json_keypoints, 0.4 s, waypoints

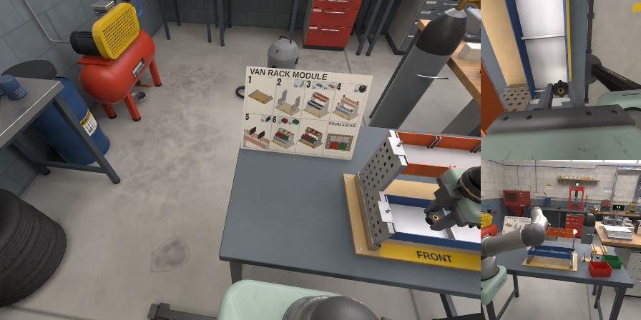R 301 -248 177, 0 0 -100, -100 -1 0, 30. Base. Camera 8 161 682, 62 9 -78, 14 -99 0
{"arm": {"points": [301.6, -247.9, 297.4, 326.1, -247.9, 177.3, 276.3, -248.1, 177.4]}, "base": [0.0, 0.0, 0.000]}

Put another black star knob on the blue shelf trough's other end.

{"arm": {"points": [321.1, -206.9, 302.0, 330.5, -203.1, 182.1, 312.0, -210.7, 182.0]}, "base": [0.0, -0.1, 0.000]}
